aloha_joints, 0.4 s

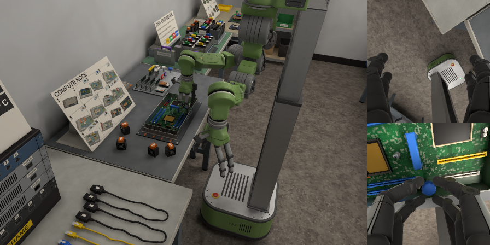R joints -48 -9 62 49 135 130 -81, 365 125 60, -4 0 -100, -14 -99 1, 12, tips 18 -14 146, 18 14 147, -18 13 147, -18 -14 146. L joints 85 -17 85 48 66 -155 125, 115 607 179, 0 0 -100, 81 -58 0, 126, tips 18 74 147, 18 -74 147, -18 -74 147, -18 74 147. Torso joints 738. Base. Camera -8 1360 863, 24 -78 -58, -94 -33 4
[1.490, -0.305, 1.483, 0.836, 1.160, -2.708, 2.188, 1.00, 0.018, 0.074, 0.147, 0.018, -0.074, 0.147, -0.018, -0.074, 0.147, -0.018, 0.074, 0.147, -0.829, -0.160, 1.076, 0.859, 2.355, 2.262, -1.410, 0.10, 0.018, -0.014, 0.146, 0.018, 0.014, 0.147, -0.018, 0.013, 0.147, -0.018, -0.014, 0.146, 0.738, 0.000, 0.000, 0.000]

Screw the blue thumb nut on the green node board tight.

[1.491, -0.305, 1.484, 0.836, 1.160, -2.708, 2.188, 1.00, 0.018, 0.074, 0.147, 0.018, -0.074, 0.147, -0.018, -0.074, 0.147, -0.018, 0.074, 0.147, -0.830, -0.204, 1.194, 0.740, 2.402, 2.184, -2.291, 0.10, 0.018, -0.014, 0.146, 0.018, 0.014, 0.147, -0.018, 0.014, 0.147, -0.018, -0.014, 0.146, 0.738, 0.000, 0.000, 0.000]
